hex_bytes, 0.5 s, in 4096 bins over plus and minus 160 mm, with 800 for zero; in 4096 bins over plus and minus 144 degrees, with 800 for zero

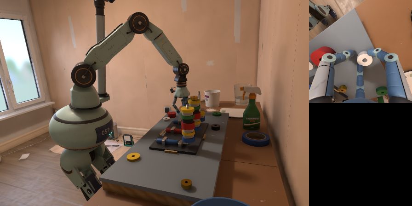R 143 370 1186, 0 100 0, 99 0 13, 39, tips 0 -26 147, 25 13 147, -25 13 148. Base. Camera 1196, -2 25 97, 100 8 0

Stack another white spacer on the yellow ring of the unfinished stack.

6397FB527800800800D3D8008008007E38048018268087EF800800800
